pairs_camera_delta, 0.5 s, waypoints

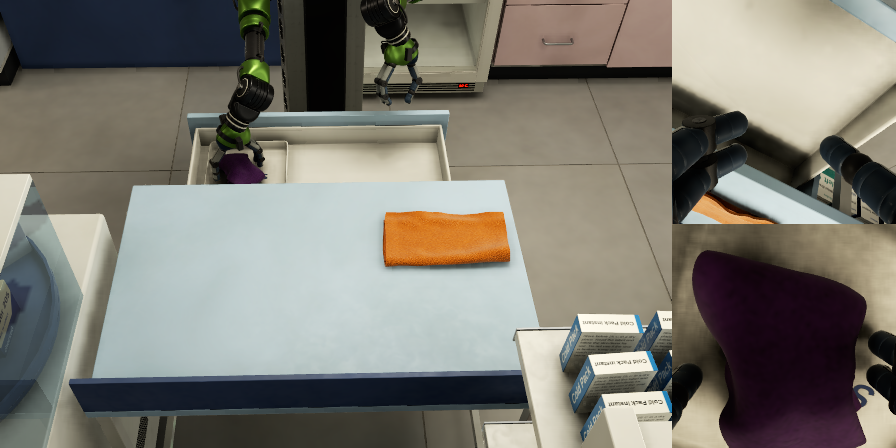R -263 -150 1982, 0 66 75, 86 -38 33, 105, tips 0 -62 146, 12 60 147, -12 61 147. L 158 -325 1907, -6 92 39, 90 -12 41, 45, tips 0 32 146, 12 -31 147, -12 -31 147. Base. Camera 1433, 0 -65 -76

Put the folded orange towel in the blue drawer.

R: position x=+1 y=-98 z=-113 grip=+1 thumb thumb_x=+0 thumb_y=+0 thumb_z=+0 index index_x=+0 index_y=+0 index_z=+0 middle middle_x=+0 middle_y=+0 middle_z=+0 | L: grip=+1 thumb thumb_x=+0 thumb_y=+1 thumb_z=+0 index index_x=+0 index_y=+0 index_z=+0 middle middle_x=+0 middle_y=+0 middle_z=+0 | base forward=+0 left=+0 turn_left=+0.0
